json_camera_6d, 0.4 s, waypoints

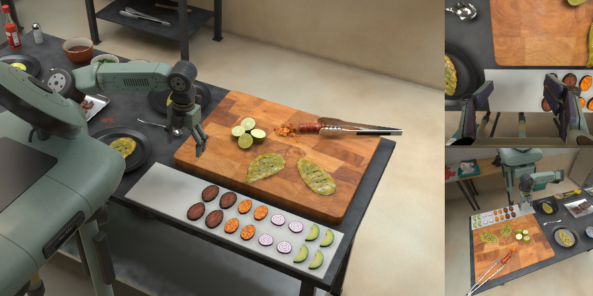R -110 -9 1684, -1 75 67, 88 32 -34, 93. Base. Camera 1228, 1 -75 -66
{"arm": {"position": [-0.110, -0.009, 1.684], "rotation": [0.469, -0.586, 0.661, 0.883, 0.318, -0.345], "gripper": 0.093}, "base": [0.000, 0.000, 0.000]}

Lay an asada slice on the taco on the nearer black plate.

{"arm": {"position": [-0.093, 0.110, 1.586], "rotation": [0.469, -0.578, 0.668, 0.883, 0.313, -0.350], "gripper": 0.093}, "base": [0.000, 0.000, 0.000]}
